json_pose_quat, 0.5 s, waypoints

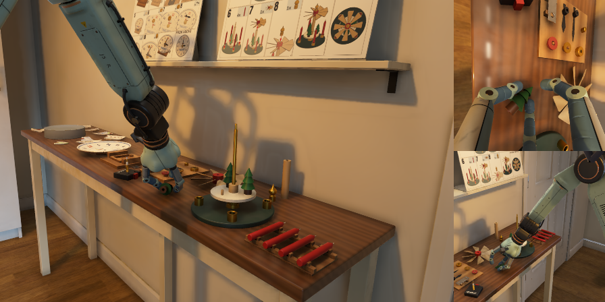R 485 107 25, 45 32 -83, 83 -49 26, 36, tips 0 -22 148, 26 15 147, -22 14 149. Base. Camera -22 -582 305, 71 67 -22, 69 -72 4
{"arm": {"position": [0.485, 0.107, 0.025], "rotation": [0.017, -0.814, -0.503, -0.289], "gripper": 0.036, "thumb": [0.000, -0.022, 0.148], "index": [0.026, 0.015, 0.147], "middle": [-0.022, 0.014, 0.149]}, "base": [0.000, 0.000, 0.000]}

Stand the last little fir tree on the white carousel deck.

{"arm": {"gripper": 0.037, "thumb": [0.000, -0.027, 0.147], "index": [0.023, 0.013, 0.147], "middle": [-0.023, 0.014, 0.147]}}
